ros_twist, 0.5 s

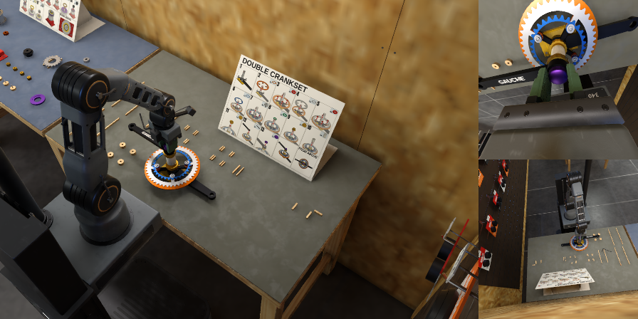R 375 26 163, 1 -1 -100, -12 -99 0, 30. Base. Camera -278 -723 1273, 51 36 -78, 58 -82 0

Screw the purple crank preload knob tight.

twist: {linear: {x: 0.000, y: -0.001, z: 0.000}, angular: {x: 0.02, y: -0.01, z: -2.04}}
gripper: {position: 0.023}
cmd_vel: {linear: {x: 0.000, y: 0.000}, angular: {z: 0.000}}
